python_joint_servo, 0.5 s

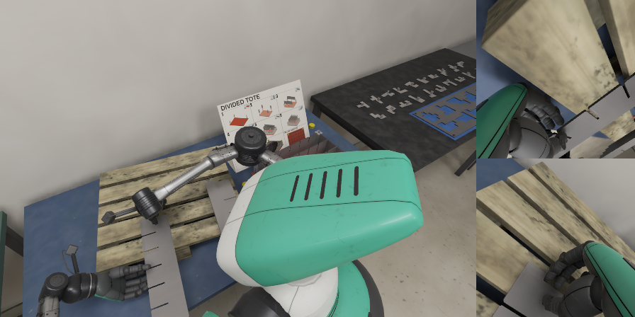R joints 110 8 -93 89 -115 99 -74, 538 54 117, -6 2 -100, 88 -47 -6, 16, tips 15 32 125, 25 65 126, 6 61 126, -10 40 66, -22 39 60. L joints 84 66 -81 95 135 -86 80, 430 171 99, -52 -85 0, -5 3 100, 10, tips 16 -37 122, 21 -60 124, 4 -63 124, -13 -64 122, -27 -67 110. Torso joints 163. Base. Camera 42 226 858, 44 -54 -72, -78 -62 -1
right.servo_j([1.926, 0.144, -1.624, 1.554, -2.003, 1.723, -1.288])
right.gripper.move(0.016)
right.move_thumb(0.015, 0.032, 0.125)
right.move_index(0.025, 0.065, 0.126)
right.move_middle(0.006, 0.061, 0.126)
right.move_ring(-0.010, 0.040, 0.066)
right.move_little(-0.022, 0.039, 0.060)
left.servo_j([1.471, 1.158, -1.406, 1.656, 2.358, -1.500, 1.393])
left.gripper.move(0.010)
left.move_thumb(0.016, -0.037, 0.122)
left.move_index(0.021, -0.060, 0.124)
left.move_middle(0.004, -0.063, 0.124)
left.move_ring(-0.013, -0.064, 0.122)
left.move_little(-0.027, -0.067, 0.110)
torso.move(0.163)
base.move(0.000, 0.000, 0.000)

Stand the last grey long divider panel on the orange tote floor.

right.servo_j([1.925, 0.145, -1.626, 1.556, -2.004, 1.723, -1.286])
right.gripper.move(0.017)
right.move_thumb(0.015, 0.029, 0.125)
right.move_index(0.024, 0.062, 0.125)
right.move_little(-0.021, 0.039, 0.059)
left.servo_j([1.466, 1.159, -1.404, 1.700, 2.352, -1.468, 1.422])
left.gripper.move(0.020)
left.move_thumb(0.015, -0.028, 0.125)
left.move_index(0.021, -0.063, 0.125)
left.move_middle(0.004, -0.064, 0.125)
left.move_ring(-0.013, -0.060, 0.122)
left.move_little(-0.027, -0.061, 0.109)
